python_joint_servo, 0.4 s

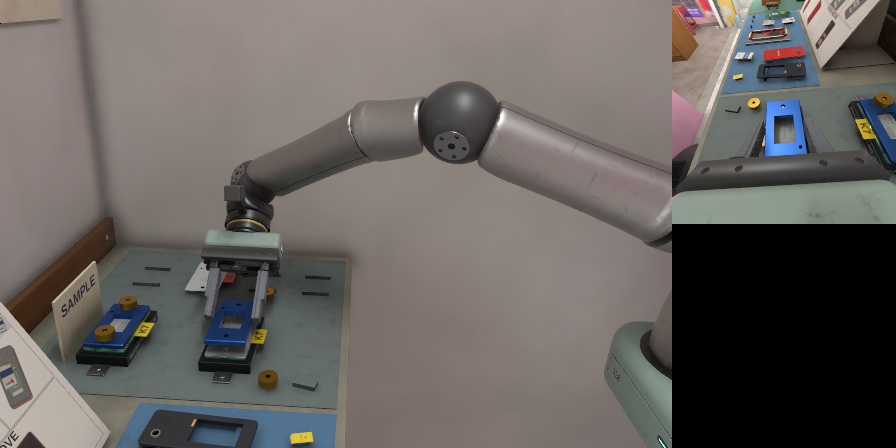R joints 6 65 -28 60 72 96 47, 680 -40 917, 0 82 -58, 100 0 0, 55. Torso joints 516. Base. Camera 523 627 1337, 2 -92 -38, -100 -4 4
arm.servo_j([0.105, 1.139, -0.481, 1.055, 1.258, 1.677, 0.817])
arm.gripper.move(0.055)
torso.move(0.516)
base.move(0.000, 0.000, 0.000)

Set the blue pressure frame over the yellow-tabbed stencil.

arm.servo_j([0.103, 1.144, -0.478, 1.063, 1.258, 1.662, 0.801])
arm.gripper.move(0.045)
